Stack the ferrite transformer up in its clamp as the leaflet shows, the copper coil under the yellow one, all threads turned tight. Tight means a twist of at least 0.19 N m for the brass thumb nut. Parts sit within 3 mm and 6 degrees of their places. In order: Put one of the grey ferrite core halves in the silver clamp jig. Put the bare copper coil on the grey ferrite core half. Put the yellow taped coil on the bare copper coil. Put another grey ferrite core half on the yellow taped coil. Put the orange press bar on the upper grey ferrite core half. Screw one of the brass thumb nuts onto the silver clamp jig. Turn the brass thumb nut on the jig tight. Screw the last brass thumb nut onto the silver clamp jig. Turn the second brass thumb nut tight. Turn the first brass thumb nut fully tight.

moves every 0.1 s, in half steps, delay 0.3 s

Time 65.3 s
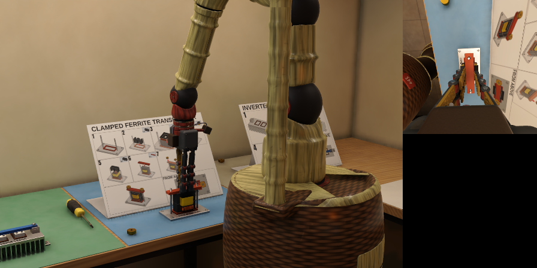C513 R488631643500600500449500586025e522468608

R501486499
R500470497
R495450494
R489444485500498500500
R470454460500486500500
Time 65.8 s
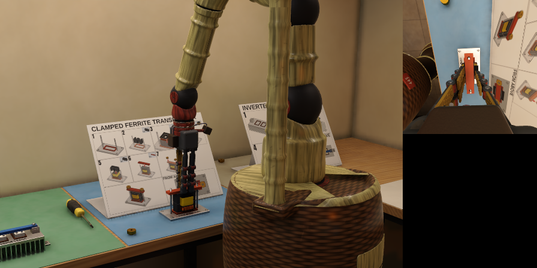C513 R488629643499600500449500586028e524467607

R448470436500472500500
R432490421499454499500
R425502417499440499500
R425510414499432501500
R428512414499430501500
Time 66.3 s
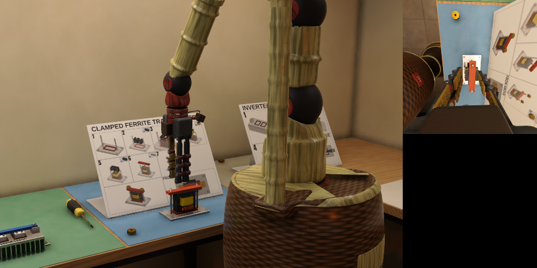C513 R479619634500600501437499578039e524462597

R431518414499434501500
R432528419499440501500
R445544433497458503500
R459552451497478503500
R479552473497492503500
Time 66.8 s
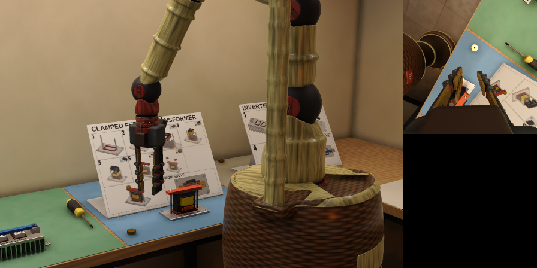C513 R461622614501600501406500535039e514465590

R493542490
R501526499
R503510500
R503502500
R503500500500500500500
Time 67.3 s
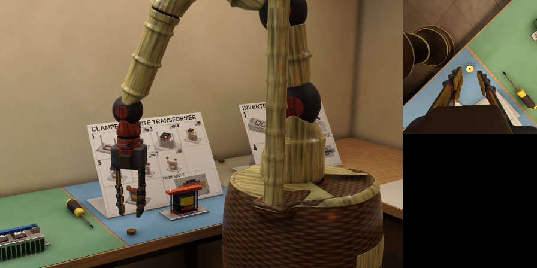C513 R452635603500600500401500515039e501474588

hold
hold
R503496500
hold
hold
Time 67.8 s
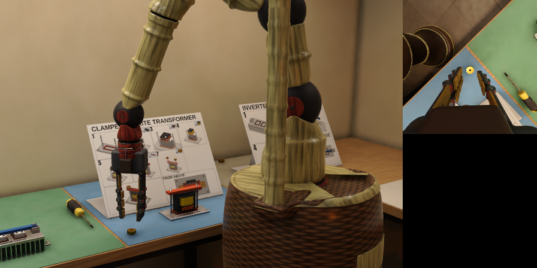C513 R452636603500600500401500516039e500474589

hold
R501510501
R501522501
R504536502
R501542501
R503538500
R503526500501500501480
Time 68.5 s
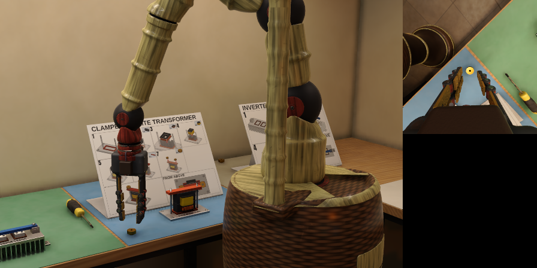C513 R452640603500600500401500516039e497477589

R503514500
R503504500
R503498500
hold
hold
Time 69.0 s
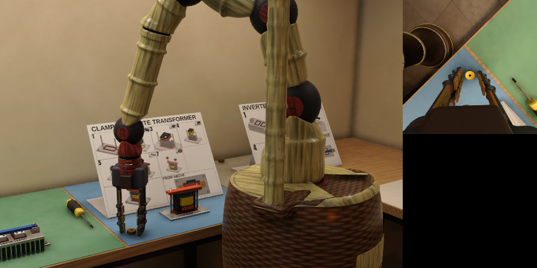C513 R452648603500600500401500516038e493482591

hold
R501480501
R503460503500498500494
R507426507500494500500
R515404514499486499500
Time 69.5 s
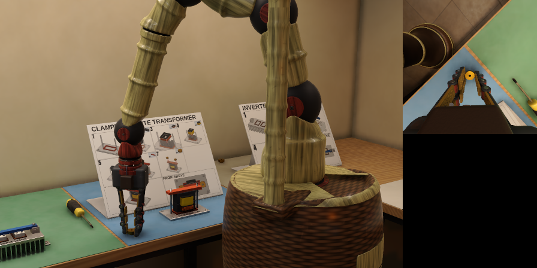C513 R452648603500600500401500516024e493482590

R529396533500466500500
R544406552500446500500
R558426574499432499500
R568446587500428497500
R572466592503432497500
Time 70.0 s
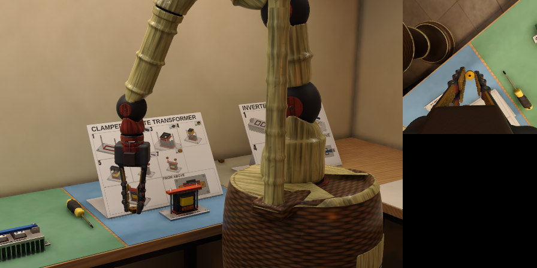C513 R456628608499600500400499498023e511467590

R570478590503440497500
R564496580503458497500
R553512565501476499500
R533530540
R516536518
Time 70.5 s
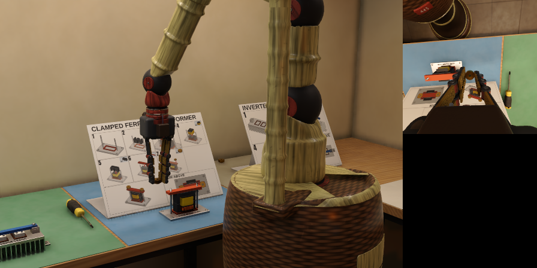C513 R472617630499600499417499444023e523462597

R505526506
R503512500
hold
R504498499
hold
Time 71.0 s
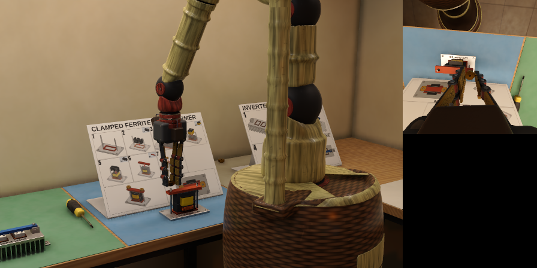C513 R478624637500600499421500439023e521465602

hold
R503500500
R503502500
R503504500
R503504500
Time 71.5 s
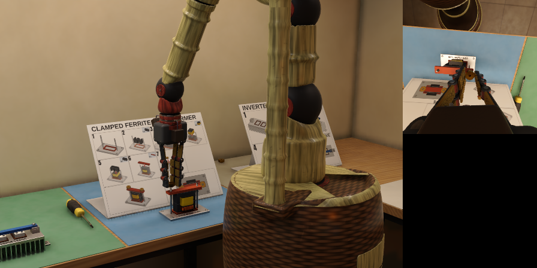C513 R478624637500600499421500439023e521465602

R503504500
R503506500
R503508500
R503506500
hold
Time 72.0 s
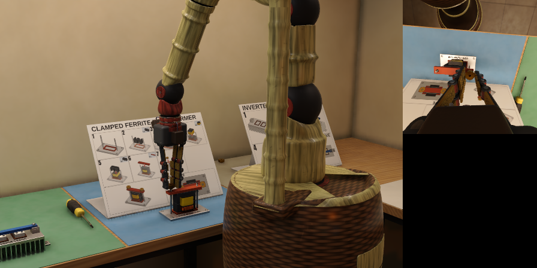C513 R478626637500600500421500439023e520466603

hold
R501502499500548500500
R501502499500598500500
R501502499499622501500
R503502500499626501500
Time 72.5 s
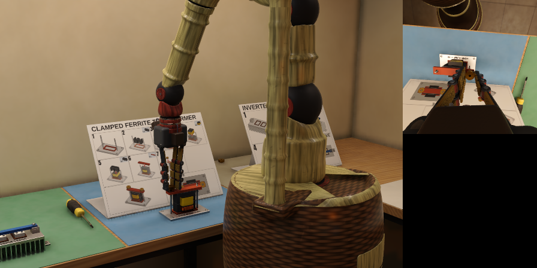C513 R478627637500600500421500439023e519467603

R503502500499626501500
R503502500500624500500
R503502500500624500500
R503502500499626501500
R504502499499626501500
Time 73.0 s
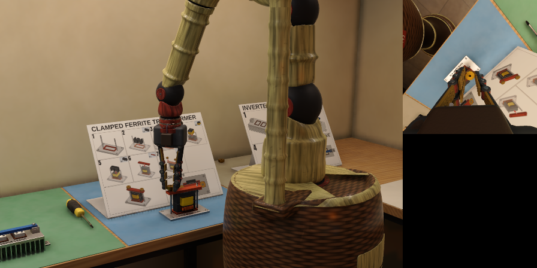C513 R478627637500600500406500533023e519467603

R504502499499626501500
R504502499499626501500
R504502499499626501500
R504502499499624501500
R506502497499624501500
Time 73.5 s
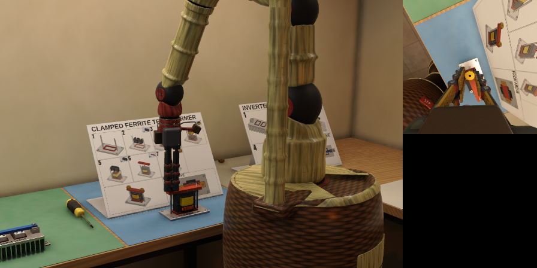C513 R478627637500600500500500600023e519467603

R506502497499626501500
R506502497499626501500
R506502497499624501500
R506502497499624501500
R504502496499626501500
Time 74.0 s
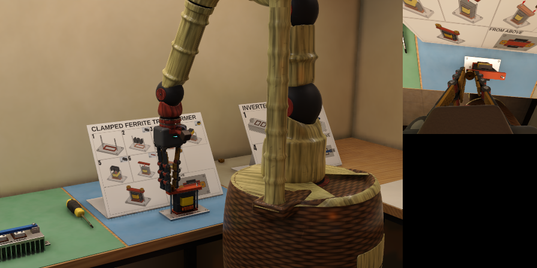C513 R478627637500600501590500544023e519467603

R504502496499626501500
R504502496499626501500
R503502497499626501500
R503502497499624501500
R503502497499624501500
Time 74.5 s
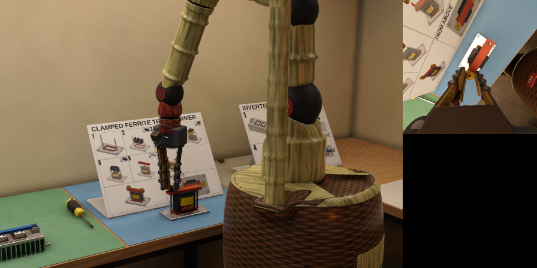C513 R478627637500600501585500448023e519467603

R503502497499626501500
R503502497499618501510
R503502497500580500507
R503502497499530499500
R501502499499462499500
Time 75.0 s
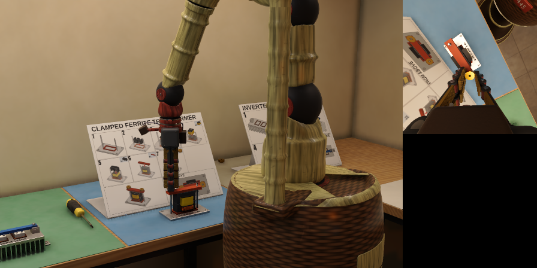C513 R478627637500600500491500400023e519467603

R501496501500408500500
R501494501501382501500
R503494500500376500500
R503496500500376500500
R503498500500376500500
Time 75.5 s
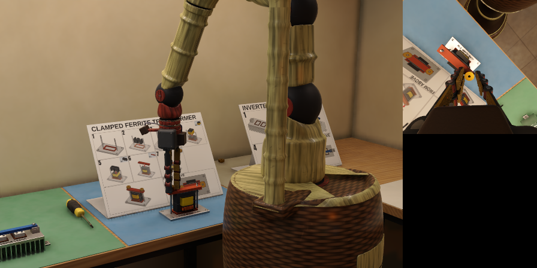C513 R478628637501600500498500400030e519467604

R503498500500376500500
R503496500500374500500
R503496500500374500500
R503496500500376500500
R503496500501376499500
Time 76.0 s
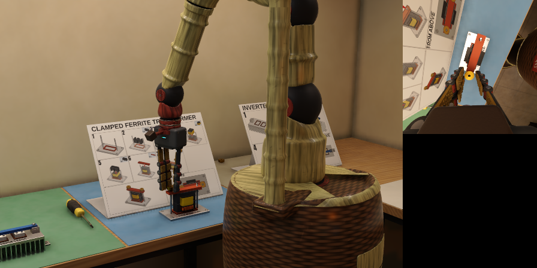C513 R478628637500600500589500455030e519467603

R501496501501376499500
R503498500500376500500
R503498500500376500500
R503496500500376500500
R503496500500374500500
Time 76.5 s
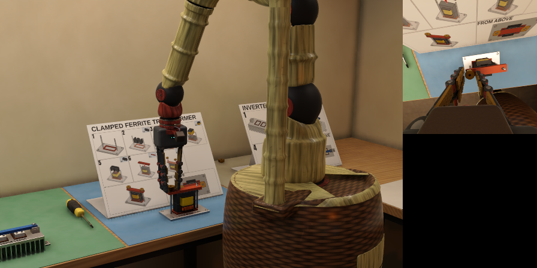C513 R478627637500600501579499561030e519467603

R503496500500374500500
R503498500501376499500
R500496500503376500500
R501496499500376500500
R503496500500376500500
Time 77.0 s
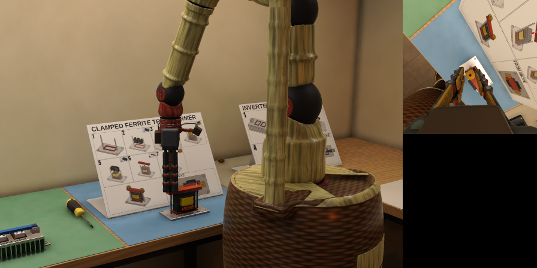C513 R478627637500600500478500598030e519467604

R503498500500376500500
R503498500500376500500
R503496500500376500489
R503496500500374500500
R503496500501382501500
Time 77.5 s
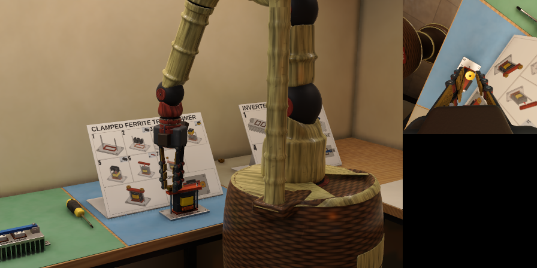C513 R478627637500600500406500534030e519467604

R503498500501426501500
R503496500500472500500
hold
hold
hold
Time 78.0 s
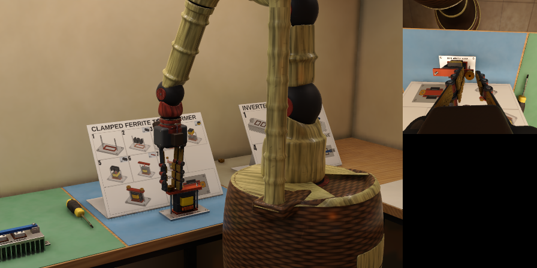C513 R478627637500600500420500440030e519467603

hold
hold
R503498500500550500500
R503498500500600500494
R503498500500622500500
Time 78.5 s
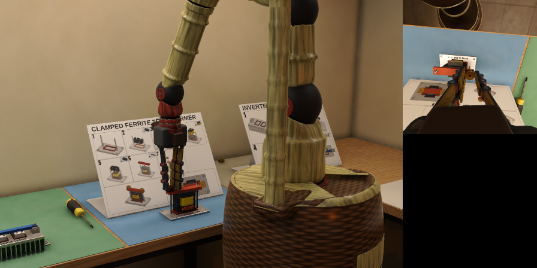C513 R478627637500600499421500438024e519467604

R503498500500622500500
R503498500500622500500
R503498500500624500500
R503498500499624501500
R506498500499624501500
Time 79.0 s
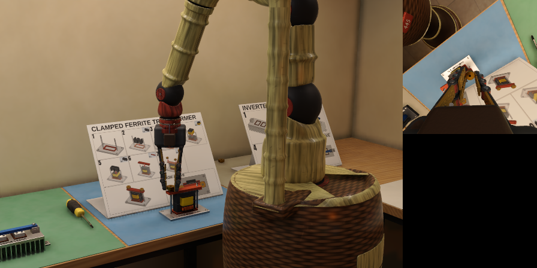C513 R478627637500600500403500523023e519467603

R506498500500624500500
R504498499500624500500
R504498499500624500500
R506498497499624501500
R506498497499624501500
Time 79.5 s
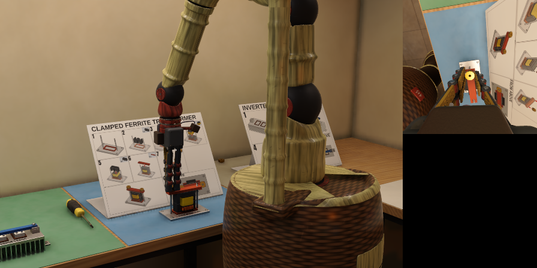C513 R478627637500600500478500598023e519467603

R506498497499624501500
R506498497497624500500
R504498496497624500500
R504498496497624500500
R504498496499624501500
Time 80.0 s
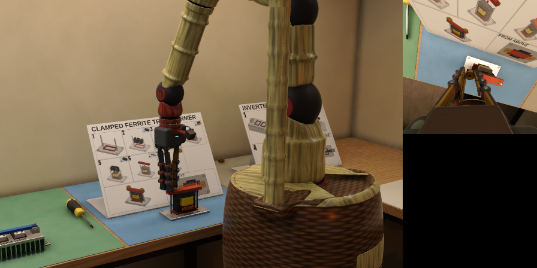C513 R478627637500600501578500562023e519467603

R504498496499624501500
R502498496499622501500
R502498496499622501500
R502498496499624501500
R502498496499624501500
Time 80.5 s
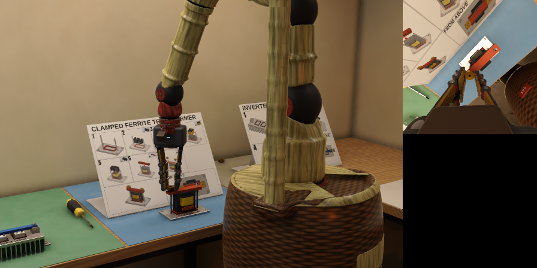C513 R478627637501600500590500457023e519467603

R500498497499624501500
R500498497499624501500
R501498499500616500510
R501498499500578500507
R501498499499530501500
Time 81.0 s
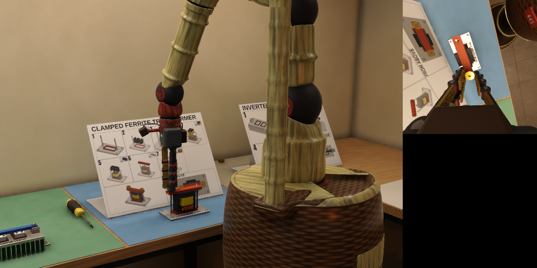C513 R478627637500600500512500401023e519467604

R501498499499462501500
R501498499500406500500
R500496500500380500500
R501496501500376500500
R503496500500376500500
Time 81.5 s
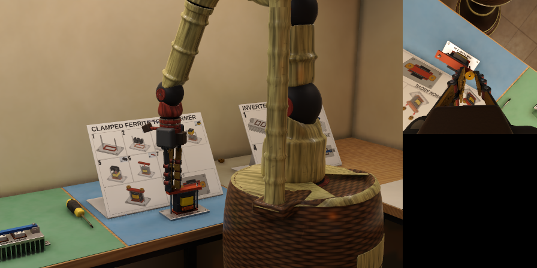C513 R478627637500600499476499403030e519467604

R503498500501376501500
R503498500501376501500
R503498500500376500500
R503496500501374499500
R503496500501374499500
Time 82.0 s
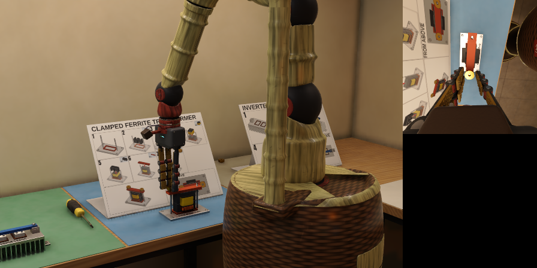C513 R478627637500600500569500428030e519467603

R503496500500376500500
R503498500500376500500
R503498500500376500500
R503498500501376499500
R503496500501376499500
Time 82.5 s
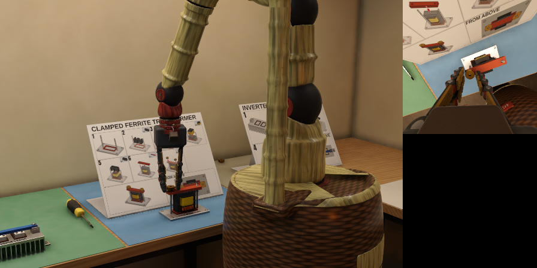C513 R478627637500600500591500542030e519467603

R503496500500376500500
R503496500500376500500
R503498500500374500500
R503498500501374499500
R503498500501376499500
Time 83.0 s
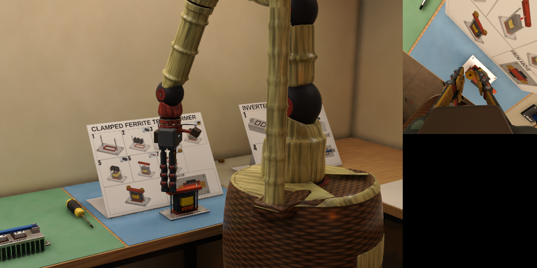C513 R478627637500600500501500600030e519467604

R501496499500376500500
R501496499500376500500
R503498500500376500500
R503498500500376500489
R503498500500376500500
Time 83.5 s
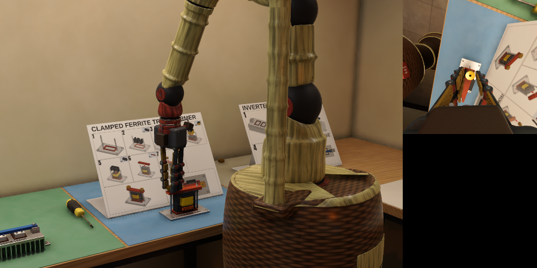C513 R478627637500600500410500544030e519467604

R503496500501384501500
R503496500501424501500
R503496500500470500500
hold
hold
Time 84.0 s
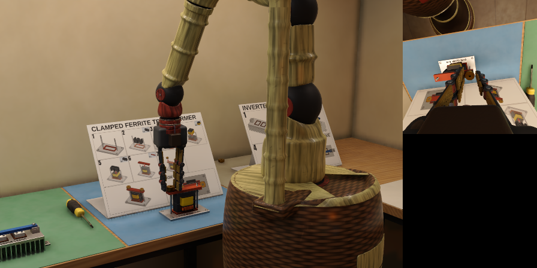C513 R478627637500600500414500449030e519467604

hold
R501498499500500500494
hold
hold
R503498500500550500500
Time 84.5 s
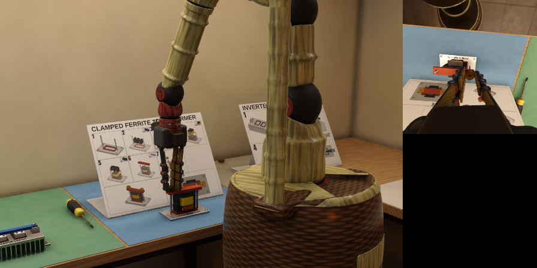C513 R478627637500600500421500438024e519467604

R503498500500600500500
R503498500499622501500
R503498500499624501500
R503498500500624500500
R503498500500624500500
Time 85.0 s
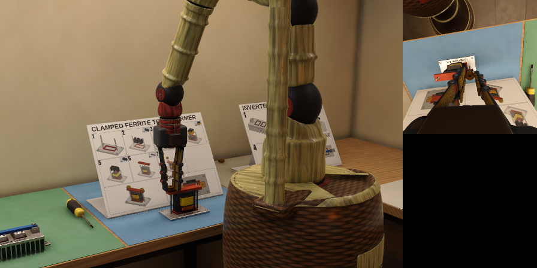C513 R478627637500600500405500468024e519467604

R503498500500624500500
R503498500499624501500
R506498500499624501500
R504498499500624500500
R504498499500624500500
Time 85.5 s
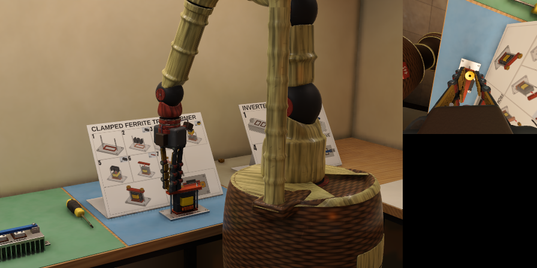C513 R478627637500600500438500579023e519467604

R504498499500622500500
R506498497499622501500
R506498497499624501500
R506498497499624501500
R504498496499624501500
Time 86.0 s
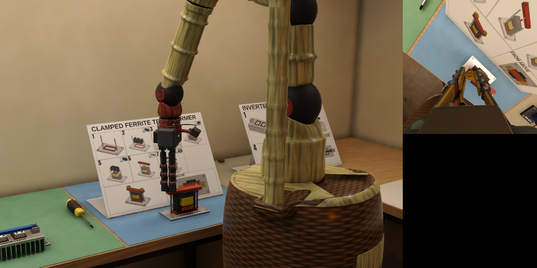C513 R478627637500600501543499590023e519467603

R504498496499624501500
R504498496499624501500
R503498497499624501500
R503498497497624503500
R503498497497624503500
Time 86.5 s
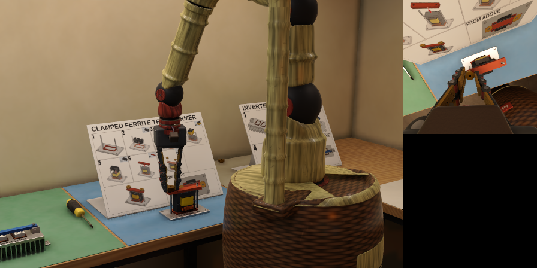C513 R478627637500600501600500500023e519467603

R502498496499624501500
R502498496500624500500
R500498497500624500500
R501498499499624501500
R501498499499616501510
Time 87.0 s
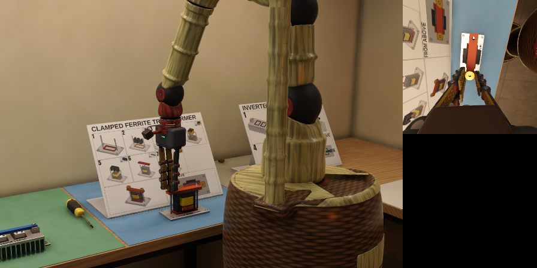C513 R478628637501600500544500410023e519467604

R501498499499578501507
R501498499500528500500
R501498499500460500500
R501498499500406500500
R501496501500380500500
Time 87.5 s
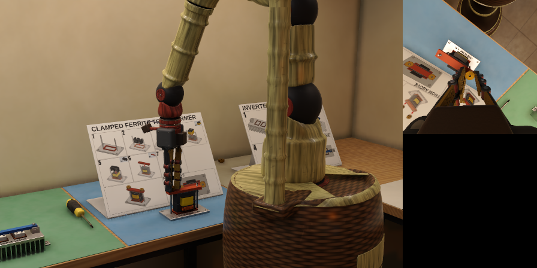C513 R478628637500600500457500410023e519467604

R501496501500376500500
R503496500500376500500
R503496500500376500500
R503496500500376500500
R503498500500376500500
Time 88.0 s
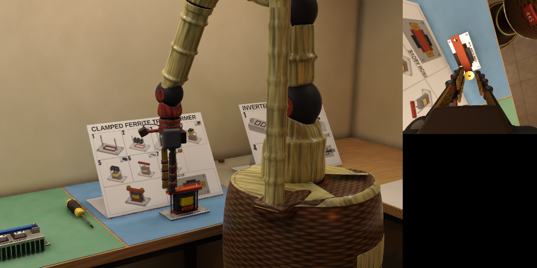C513 R478628637501600500542500409031e519467604

R503498500500376500500
R503498500500376500500
R503496500500374500500
R503496500500374500500
R503496500500376500500
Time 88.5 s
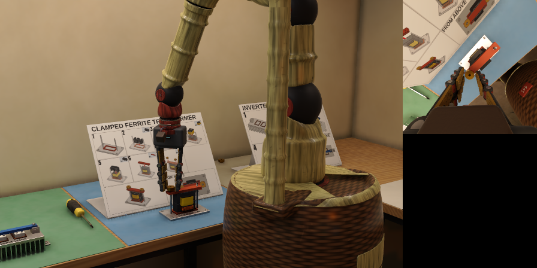C513 R478628637500600500600500498031e519467604

R503498500500376500500
R503498500503376500500
R503498500503376500500
R501496499500376500500
R501496501500376500500
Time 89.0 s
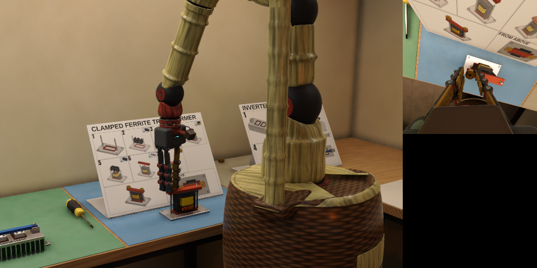C513 R478627637500600500554500584031e519467604

R501498501500376500500
R503498500501374499500
R504498499501374499500
R503496500500376500500
R503496500500376500500
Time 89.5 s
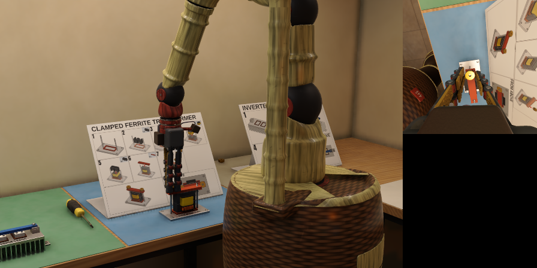C513 R478628637500600500448500585031e519467604

R503496500500376500488
R501498499500376500500
R501498499500384500500
R503498500501424501500
hold
